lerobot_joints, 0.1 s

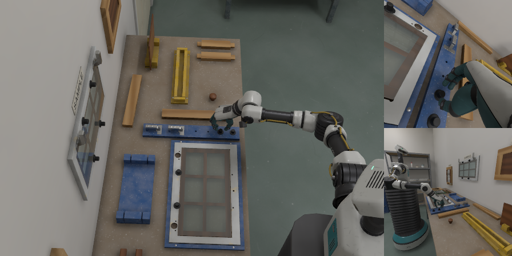R joints -1 65 84 67 -46 -2, 440 -594 52, 1 0 -100, 100 -7 1, 26, tips 15 26 124, 24 67 125, 6 68 125, -10 40 66, -21 39 60. Torso joints 328. Base. Camera 467 537 1657, 5 -57 -82, -99 -13 3
{"j1.pos": -1.2, "j2.pos": 65.1, "j3.pos": 84.2, "j4.pos": 66.6, "j5.pos": -46.3, "j6.pos": -2.0, "grip.pos": 27, "thumb_x.pos": 15.2, "thumb_y.pos": 26.4, "thumb_z.pos": 124.2, "index_x.pos": 23.5, "index_y.pos": 67.2, "index_z.pos": 125.2, "middle_x.pos": 6.3, "middle_y.pos": 67.6, "middle_z.pos": 124.9, "ring_x.pos": -9.7, "ring_y.pos": 39.9, "ring_z.pos": 65.9, "little_x.pos": -21.3, "little_y.pos": 38.7, "little_z.pos": 59.7, "t1.pos": 328.2, "forward.pos": 0.0, "left.pos": 0.0, "turn_left.pos": 0.0}

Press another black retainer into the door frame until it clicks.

{"j1.pos": 0.3, "j2.pos": 62.5, "j3.pos": 82.5, "j4.pos": 65.2, "j5.pos": -46.8, "j6.pos": -3.9, "grip.pos": 19, "thumb_x.pos": 15.2, "thumb_y.pos": 30.4, "thumb_z.pos": 124.2, "index_x.pos": 23.5, "index_y.pos": 63.2, "index_z.pos": 125.1, "middle_x.pos": 6.3, "middle_y.pos": 63.6, "middle_z.pos": 124.9, "ring_x.pos": -9.7, "ring_y.pos": 39.7, "ring_z.pos": 66.1, "little_x.pos": -21.1, "little_y.pos": 38.6, "little_z.pos": 59.7, "t1.pos": 328.2, "forward.pos": 0.0, "left.pos": 0.0, "turn_left.pos": 0.0}
